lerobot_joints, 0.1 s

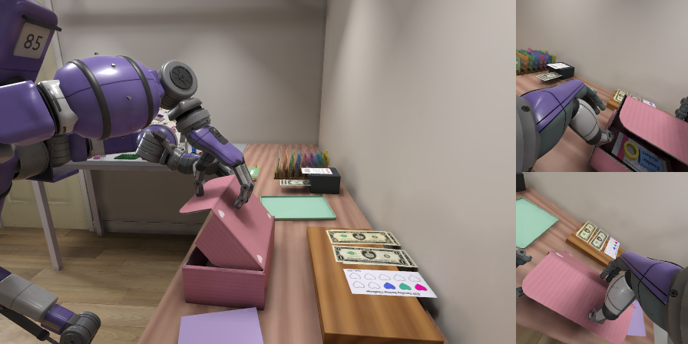R joints 149 16 -94 70 85 -83 56, 646 -20 966, -15 1 -99, 99 -3 -15, 67, tips 15 6 124, 21 88 125, 4 88 125, -13 89 122. L joints 122 54 -81 126 29 -75 135, 615 126 921, 57 -53 -63, -73 -67 -11, 44, tips 15 -17 125, 21 -76 125, 4 -76 125, -13 -73 122. Torso joints 241. Base. Camera 773 -531 1170, -10 95 -29, 100 10 0
{"right_j1.pos": 148.9, "right_j2.pos": 15.7, "right_j3.pos": -93.7, "right_j4.pos": 69.9, "right_j5.pos": 85.3, "right_j6.pos": -83.1, "right_j7.pos": 56.1, "right_grip.pos": 70, "right_thumb_x.pos": 14.7, "right_thumb_y.pos": 6.1, "right_thumb_z.pos": 123.7, "right_index_x.pos": 20.7, "right_index_y.pos": 88.4, "right_index_z.pos": 125.4, "right_middle_x.pos": 3.6, "right_middle_y.pos": 88.0, "right_middle_z.pos": 124.9, "right_ring_x.pos": -12.7, "right_ring_y.pos": 88.7, "right_ring_z.pos": 121.6, "left_j1.pos": 122.3, "left_j2.pos": 54.3, "left_j3.pos": -81.4, "left_j4.pos": 126.3, "left_j5.pos": 28.8, "left_j6.pos": -75.3, "left_j7.pos": 135.3, "left_grip.pos": 46, "left_thumb_x.pos": 15.4, "left_thumb_y.pos": -16.7, "left_thumb_z.pos": 124.6, "left_index_x.pos": 21.5, "left_index_y.pos": -76.5, "left_index_z.pos": 125.3, "left_middle_x.pos": 4.2, "left_middle_y.pos": -75.6, "left_middle_z.pos": 125.2, "left_ring_x.pos": -12.5, "left_ring_y.pos": -73.0, "left_ring_z.pos": 121.5, "t1.pos": 241.1, "forward.pos": 0.0, "left.pos": 0.0, "turn_left.pos": 0.0}

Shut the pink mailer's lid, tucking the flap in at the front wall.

{"right_j1.pos": 148.9, "right_j2.pos": 16.1, "right_j3.pos": -93.7, "right_j4.pos": 70.7, "right_j5.pos": 85.2, "right_j6.pos": -83.0, "right_j7.pos": 56.6, "right_grip.pos": 71, "right_thumb_x.pos": 14.3, "right_thumb_y.pos": 5.3, "right_thumb_z.pos": 123.6, "right_index_x.pos": 20.9, "right_index_y.pos": 89.0, "right_index_z.pos": 125.5, "right_middle_x.pos": 3.5, "right_middle_y.pos": 88.1, "right_middle_z.pos": 124.9, "right_ring_x.pos": -13.0, "right_ring_y.pos": 89.0, "right_ring_z.pos": 121.7, "left_j1.pos": 124.5, "left_j2.pos": 58.7, "left_j3.pos": -81.2, "left_j4.pos": 122.3, "left_j5.pos": 39.3, "left_j6.pos": -64.1, "left_j7.pos": 121.6, "left_grip.pos": 59, "left_thumb_x.pos": 15.3, "left_thumb_y.pos": -11.3, "left_thumb_z.pos": 124.6, "left_index_x.pos": 21.5, "left_index_y.pos": -82.6, "left_index_z.pos": 125.1, "left_middle_x.pos": 4.2, "left_middle_y.pos": -82.2, "left_middle_z.pos": 125.1, "left_ring_x.pos": -12.5, "left_ring_y.pos": -83.0, "left_ring_z.pos": 121.6, "t1.pos": 240.5, "forward.pos": 0.0, "left.pos": 0.1, "turn_left.pos": 0.0}
